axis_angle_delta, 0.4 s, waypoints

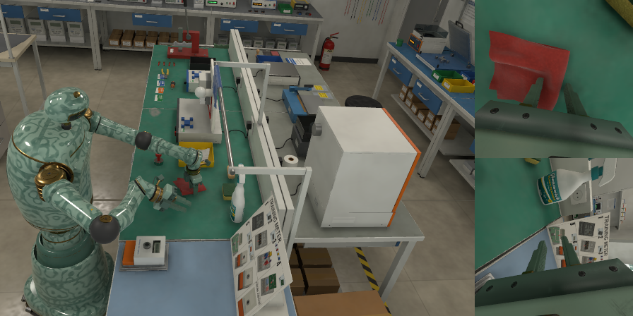R 578 -198 969, 87 0 -50, 50 -2 87, 30. L 622 83 820, 4 7 -100, 35 -94 -5, 42. Base. Camera 538 -1417 2107, 15 80 -58, 99 -12 9

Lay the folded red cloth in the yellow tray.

right position: 0.0 0.0 0.0
left position: 0.0 0.0 -0.8; rotation: 0.09 -0.99 0.09 0.1
base: 0.0 0.0 0.0
